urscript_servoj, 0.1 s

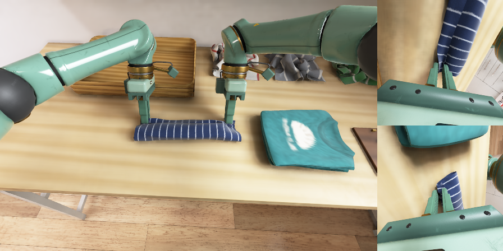R joints 111 7 -128 58 -76 102 -84, 535 -97 807, -46 -1 -89, -89 1 46, 12. L joints 88 22 -82 67 145 -134 7, 526 149 803, -46 0 -89, -89 -1 46, 12. Torso joints 214. Base. Head 3 54. Camera 195 4 1236, 58 3 -81, 5 -100 0
servoj([1.9302, 0.1148, -2.2321, 1.0123, -1.3326, 1.7887, -1.4678]) # right
rq_move(228) # right
servoj([1.5383, 0.3790, -1.4224, 1.1660, 2.5287, -2.3387, 0.1198]) # left
rq_move(228) # left
set_torso([0.214])
set_base([0.000, 0.000, 0.0000])
set_head([0.0504, 0.9499])

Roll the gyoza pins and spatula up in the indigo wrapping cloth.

servoj([1.9264, 0.1057, -2.2363, 0.9918, -1.3356, 1.8011, -1.4905]) # right
rq_move(215) # right
servoj([1.5400, 0.3701, -1.4220, 1.1492, 2.5287, -2.3421, 0.1141]) # left
rq_move(214) # left
